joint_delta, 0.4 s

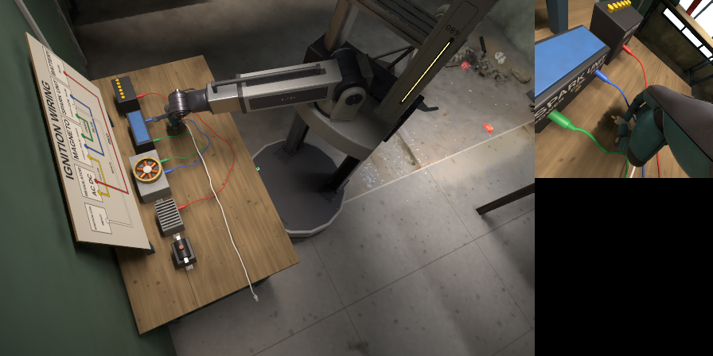R joints 41 77 80 -25 -70 81, 450 -440 857, 12 18 -98, -39 -89 -22, 0, tips 18 38 104, 19 57 104, 7 33 70, -8 29 64, -17 31 56. Torso joints 698. Base. Camera 847 199 2019, -39 -18 -91, -66 74 14

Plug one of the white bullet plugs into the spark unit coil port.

R502494502497507502500t501517487i503485490m500500500r500500499l500500501 B500500500
